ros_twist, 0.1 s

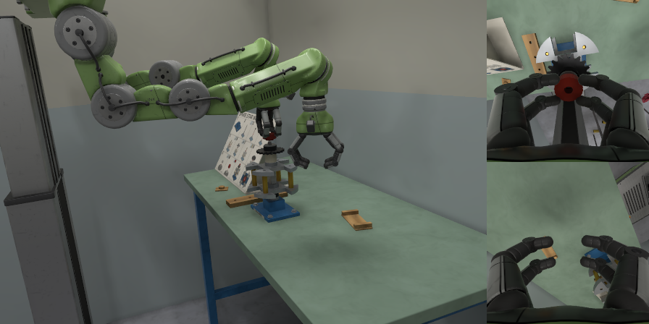R 585 -323 204, 0 0 -100, -82 57 0, 38, tips 18 -27 131, 18 27 131, -18 27 131, -18 -27 131. L 563 -74 249, 0 -1 -100, -17 -99 1, 24, tips 18 21 130, 18 -19 130, -18 -18 130, -18 20 130. Base. Camera 96 -1195 485, 31 92 -25, 94 -34 -8

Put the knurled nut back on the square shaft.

right_twist: {linear: {x: 0.000, y: 0.000, z: 0.000}, angular: {x: 0.00, y: 0.00, z: 0.00}}
right_gripper: {position: 0.038}
right_thumb: {thumb_x: 0.000, thumb_y: 0.000, thumb_z: 0.000}
right_index: {index_x: 0.000, index_y: 0.000, index_z: 0.000}
right_middle: {middle_x: 0.000, middle_y: 0.000, middle_z: 0.000}
right_ring: {ring_x: 0.000, ring_y: 0.000, ring_z: 0.000}
left_twist: {linear: {x: -0.005, y: 0.001, z: -0.013}, angular: {x: 0.00, y: 0.00, z: 0.00}}
left_gripper: {position: 0.009}
left_thumb: {thumb_x: 0.000, thumb_y: 0.000, thumb_z: 0.000}
left_index: {index_x: 0.000, index_y: 0.000, index_z: 0.000}
left_middle: {middle_x: 0.000, middle_y: 0.000, middle_z: 0.000}
left_ring: {ring_x: 0.000, ring_y: 0.000, ring_z: 0.000}
cmd_vel: {linear: {x: 0.000, y: 0.000}, angular: {z: 0.00}}
